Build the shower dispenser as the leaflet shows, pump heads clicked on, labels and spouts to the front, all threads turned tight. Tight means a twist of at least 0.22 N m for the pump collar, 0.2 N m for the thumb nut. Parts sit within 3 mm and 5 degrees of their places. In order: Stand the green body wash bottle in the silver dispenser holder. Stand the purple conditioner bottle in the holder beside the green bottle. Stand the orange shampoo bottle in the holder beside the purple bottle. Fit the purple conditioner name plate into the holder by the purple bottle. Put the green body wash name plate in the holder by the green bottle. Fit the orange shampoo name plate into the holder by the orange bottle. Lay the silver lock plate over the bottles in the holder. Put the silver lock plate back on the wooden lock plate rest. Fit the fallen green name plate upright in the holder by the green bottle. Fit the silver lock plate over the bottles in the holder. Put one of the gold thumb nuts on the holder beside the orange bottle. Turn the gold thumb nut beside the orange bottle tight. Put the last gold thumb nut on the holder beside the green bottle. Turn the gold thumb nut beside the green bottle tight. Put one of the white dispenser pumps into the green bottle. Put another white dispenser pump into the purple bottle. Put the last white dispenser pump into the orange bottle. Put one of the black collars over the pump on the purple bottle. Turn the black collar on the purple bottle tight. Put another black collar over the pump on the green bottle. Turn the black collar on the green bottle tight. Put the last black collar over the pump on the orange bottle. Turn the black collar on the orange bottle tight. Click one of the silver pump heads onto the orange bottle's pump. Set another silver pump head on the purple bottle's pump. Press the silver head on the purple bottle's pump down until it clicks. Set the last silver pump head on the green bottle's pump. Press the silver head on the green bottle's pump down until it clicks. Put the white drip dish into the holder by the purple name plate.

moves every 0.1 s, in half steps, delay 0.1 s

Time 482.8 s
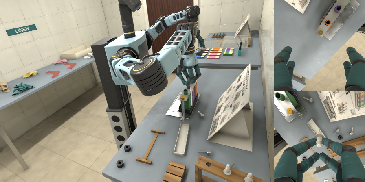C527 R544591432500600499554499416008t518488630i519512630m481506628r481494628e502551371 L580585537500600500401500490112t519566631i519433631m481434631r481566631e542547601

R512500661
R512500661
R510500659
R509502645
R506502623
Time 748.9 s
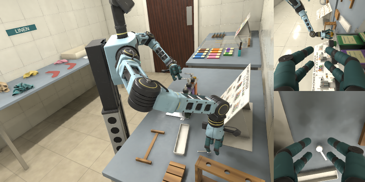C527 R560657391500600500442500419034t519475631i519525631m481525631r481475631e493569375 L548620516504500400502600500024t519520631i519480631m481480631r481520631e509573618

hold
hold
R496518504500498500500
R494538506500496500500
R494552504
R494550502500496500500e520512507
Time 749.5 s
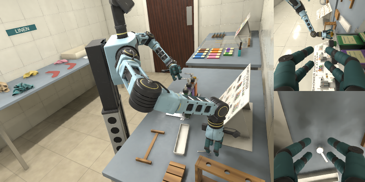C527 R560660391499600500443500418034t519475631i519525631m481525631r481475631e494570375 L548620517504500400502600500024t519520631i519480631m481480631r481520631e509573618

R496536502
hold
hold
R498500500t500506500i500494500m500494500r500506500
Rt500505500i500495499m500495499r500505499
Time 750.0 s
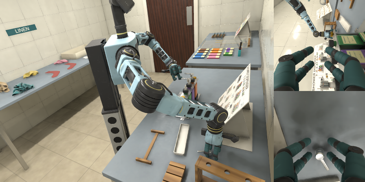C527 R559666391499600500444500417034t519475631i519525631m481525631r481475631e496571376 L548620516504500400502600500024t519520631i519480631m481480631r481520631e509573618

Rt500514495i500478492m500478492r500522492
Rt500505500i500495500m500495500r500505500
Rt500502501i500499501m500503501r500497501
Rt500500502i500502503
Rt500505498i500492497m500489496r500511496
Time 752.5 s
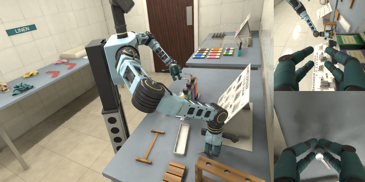C527 R559666391499600500444500417005t519487629i519508627m481517630r481483631e496571376 L548620516504500400502600500024t519520631i519480631m481480631r481520631e509573618

Rt500516492i500479488m500470484r500531484
Rt500528483i500463472m500457469r500544468
Rt500523485i500468474m500456466r500544465
Rt500515491i500479484m500461473r500539473
Rt500509495i500487491m500468481r500532481
Rt500503499i500495497m500476488r500524488
Rt500497502i500503502m500484494r500515494
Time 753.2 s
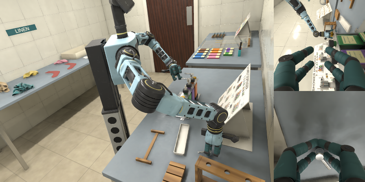C527 R559666391499600500444500417000t519492626i519502623m481516630r481485630e496571376 L548620516504500400502600500024t519520631i519480631m481480631r481520631e509573618

Rt500491504i500512505m500494498r500505498
Rt500490504i500514505m500497499r500503499
Rt500499500i500502501m500488496r500512496
Rt500517492i500479488m500470484r500531484
Rt500529483i500463472m500456468r500544468
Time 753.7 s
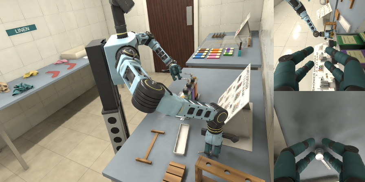C527 R559666391499600500444500417013t519483630i519513628m481517631r481483631e496571376 L548620517504500400502600500024t519520631i519480631m481480631r481520631e509573618

Rt500524484i500468473m500456465r500544465
Rt500515491i500479484m500461473r500539473
Rt500509495i500487492m500468481r500532481
Rt500503499i500495497m500476488r500524488
Rt500497502i500503502m500485494r500515494
Rt500491504i500512505m500494498r500505498
Rt500490504i500514506m500497499r500503499
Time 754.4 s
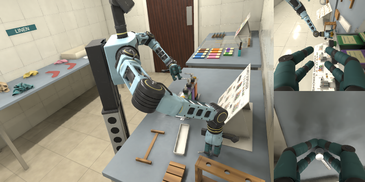C527 R559666391499600500444500417000t519491627i519503624m481516630r481484631e496571376 L548620516504500400502600500024t519520631i519480631m481480631r481520631e509573618

Rt500499500i500502501m500488495r500512495
Rt500516492i500479488m500470484r500531484
Rt500528482i500463471m500456468r500544468
Rt500524485i500468474m500456466r500544466
Rt500515492i500479485m500461474r500539474
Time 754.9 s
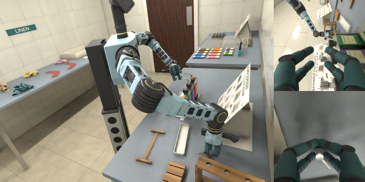C527 R559666391499600500444500417000t519493626i519502623m481516630r481485630e496571376 L548620516504500400502600500024t519520631i519480631m481480631r481520631e509573618

Rt500509495i500487492m500468481r500532481
Rt500503499i500495497m500476488r500524488
Rt500497502i500503502m500485494r500515494
Rt500491504i500512505m500494498r500505498
Rt500490504i500514506m500497499r500503499
Rt500499501i500503502m500488496r500512496
Rt500516492i500479488m500470484r500531484
Rt500529482i500462471m500457468r500544468
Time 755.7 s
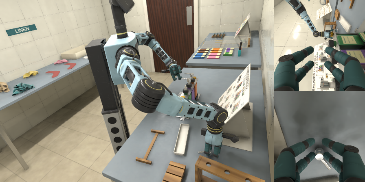C527 R559666391499600500444500417014t519484630i519513628m481517630r481483631e496571376 L548620516504500400502600500024t519520631i519480631m481480631r481520631e509573618

Rt500524484i500467473m500456465r500544465
Rt500515491i500478484m500460473r500539473
Rt500509495i500486491m500467481r500533480
Rt500503498i500494496m500475487r500525487
Rt500497501i500503501m500484493r500516493
Rt500492504i500512505m500493498r500506498
Rt500490504i500514506m500497499r500503499
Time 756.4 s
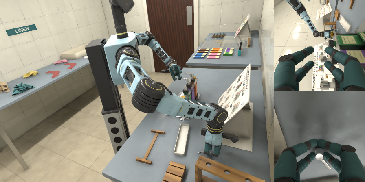C527 R559666391499600500444500417000t519490627i519504624m481516630r481484631e496571376 L548620516504500400502600500024t519520631i519480631m481480631r481520631e509573618

Rt500499501i500503502m500488496r500512496
Rt500516492i500479488m500470484r500530484
Rt500528483i500463472m500456468r500544468
Rt500524485i500468474m500456466r500544466
Rt500515491i500479485m500461473r500539473
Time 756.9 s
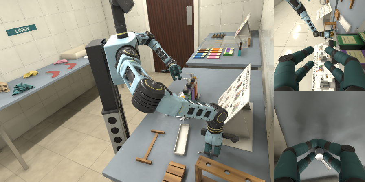C527 R559666391499600500444500417000t519492626i519502623m481516630r481484631e496571376 L548620516504500400502600500024t519520631i519480631m481480631r481520631e509573618

Rt500509495i500487492m500468481r500532481
Rt500503499i500495497m500476488r500524488
Rt500497502i500503502m500485494r500515494
Rt500491504i500512505m500495498r500506498
Rt500490504i500514506m500497499r500503499
Rt500499501i500503502m500488496r500512496
Rt500516492i500479488m500469484r500530484
Rt500528482i500463471m500456468r500543468
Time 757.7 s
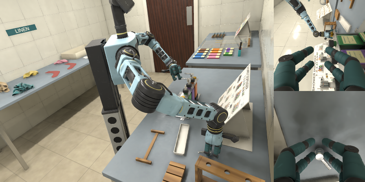C527 R559666391499600500444500417010t519485629i519511628m481516631r481484631e496571376 L548620516504500400502600500024t519520631i519480631m481480631r481520631e509573618

Rt500524484i500467473m500456465r500544465
Rt500515491i500479484m500461473r500539473
Rt500509496i500487492m500468481r500532481
Rt500503499i500495497m500476488r500524488
Rt500497502i500503502m500485494r500515494
Rt500491504i500512505m500495498r500506498
Rt500490504i500514506m500497499r500503499
Rt500497501i500504502m500490497r500510497
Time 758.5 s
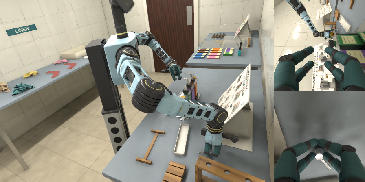C527 R559666391499600500444500417001t519489628i519506625m481516631r481483631e496571376 L548620516504500400502600500024t519520631i519480631m481480631r481520631e509573618

Rt500515492i500480489m500471485r500529485
Rt500528483i500463472m500458469r500543469
Rt500525484i500467473m500456465r500545465
Rt500515491i500479484m500461472r500540472
Rt500509495i500486491m500468481r500533480
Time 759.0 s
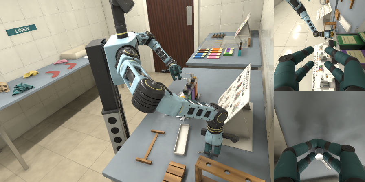C527 R559666391499600500444500417000t519493625i519502623m481515630r481484630e496571376 L548620516504500400502600500024t519520631i519480631m481480631r481520631e509573618

Rt500503499i500494497m500475488r500525487
Rt500497502i500503502m500484494r500516493
Rt500492504i500512505m500494498r500507498
Rt500490504i500514506m500497499r500503499
Rt500498501i500505502m500490496r500510496
Rt500515493i500481489m500471485r500529485
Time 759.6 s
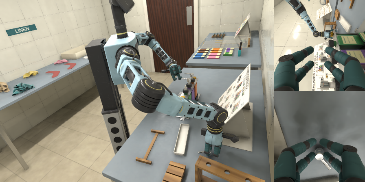C527 R559666391499600500444500417010t519485629i519511627m481517631r481483631e496571376 L548620517504500400502600500024t519520631i519480631m481480631r481520631e509573618

Rt500528484i500464473m500457470r500543470
Rt500525484i500466473m500456466r500544466
Rt500515491i500478485m500461473r500540473
Rt500509495i500486492m500467481r500533481
Rt500504498i500494497m500475487r500525487
Rt500497501i500503501m500484493r500516493
R498486502t500492504i500512505m500494498r500507498
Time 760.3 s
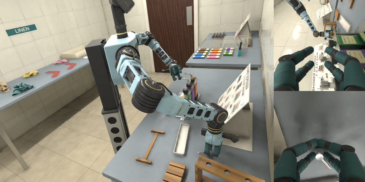C527 R559666391499600500444500417000t519491626i519502623m481516630r481484630e496571376 L548620516504500400502600500024t519520631i519480631m481480631r481520631e509573618

R498464502t500490504i500514506m500497499r500503499
R498440506t500499501i500503502m500488496r500512496
R497422512500502500500t500516492i500479488m500469484r500530484
R496414534500506500500t500528483i500463472m500456468r500543468
R494416566500510500500t500524484i500468473m500456465r500544465
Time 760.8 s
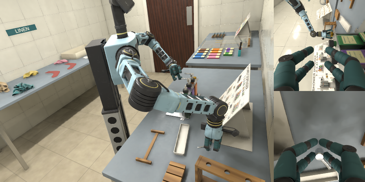C527 R559657392500600500444500417000t519492626i519503624m481516631r481484631e493569375 L548620516504500400502600500024t519520631i519480631m481480631r481520631e509573618

R490420598500514500500t500515491i500479484m500461473r500539473
R489424618500518500500t500509495i500487492m500468481r500532481
R486428629500520502500t500503499i500495497m500476488r500524488
R486432633500520502500t500497502i500504502m500485494r500515494
R483434635502520502500t500491504i500512505m500495498r500506498
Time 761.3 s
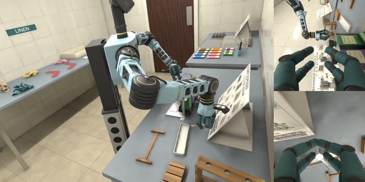C527 R558641413500600500435500424000t519491626i519503623m481516630r481484630e493566374 L548620517504499400502600500024t519520631i519480631m481480631r481520631e509573618

R485436637502520500500t500490504i500514506m500497499r500503499e565506522
R485438639502520500500t500499501i500502502m500488496r500512496
R485438639500522500500t500516492i500479488m500469484r500530484
R483440637500522502500t500528482i500463471m500456468r500544468
R483440637502520502500t500524484i500468473m500456465r500544465
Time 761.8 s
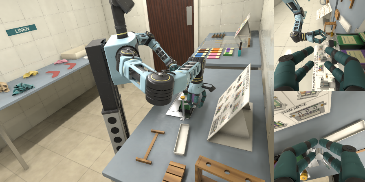C527 R555628440500600500425500434000t519492626i519503624m481515631r481484631e506568379 L548620517504499400502600500024t519520631i519480631m481480631r481520631e509573618

R483442639502520500500t500515491i500479485m500461473r500539473
R483444639502520500500t500509495i500487492m500468481r500532481
R483446639502522500500t500503499i500495498m500476488r500524488e598490594
R483448639502522500500t500497502i500504502m500485494r500515494e593488608
R484458631502520500500t500491504i500512505m500495498r500506498e579488605
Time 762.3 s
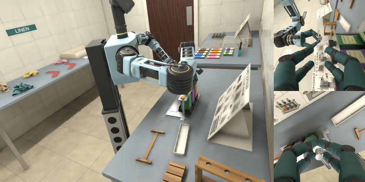C527 R552617469500600500416500446000t519491626i519503623m481516631r481484630e526569394 L548620517504499400502600500024t519520631i519480631m481480631r481520631e509573618

R485472617502518500500t500490504i500514506m500497499r500503499
R488484587502514500500t500499500i500502501m500488495r500512495
R493492552t500516492i500479488m500469484r500530484
Rt500528483i500463472m500456468r500544468
Rt500524485i500468474m500456466r500544466
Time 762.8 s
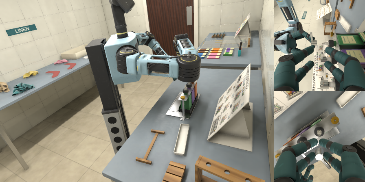C527 R550613488499600500411500455000t519492626i519503624m481515630r481484630e539567412 L548620517504499400502600499024t519520631i519480631m481480631r481520631e509573618

Rt500515491i500479485m500461473r500539473
Rt500509495i500487492m500468481r500532481
Rt500503499i500495497m500476488r500524488
Rt500497502i500504502m500485494r500515494
R496500496t500491504i500513505m500495498r500506498
Rt500490504i500514506m500497499r500503499
Rt500499501i500502502m500488496r500512496
